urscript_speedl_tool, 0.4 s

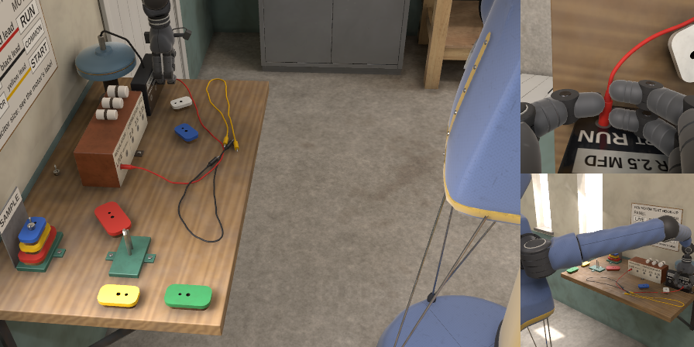R -315 1013 1671, 2 100 -1, -6 -1 -100, 4, tips 0 -14 158, 15 11 159, -15 13 159. Base. Camera 1057, -3 64 77, 100 4 0

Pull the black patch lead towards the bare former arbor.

speedl(in_tool([0.000, 0.000, 0.000, 0.00, 0.00, 0.00]), a=5)
rq_move(227)
set_thumb([0.000, -0.003, -0.001])
set_index([0.000, 0.004, -0.001])
set_middle([0.000, 0.002, 0.000])
set_base([0.000, 0.000, 0.000])
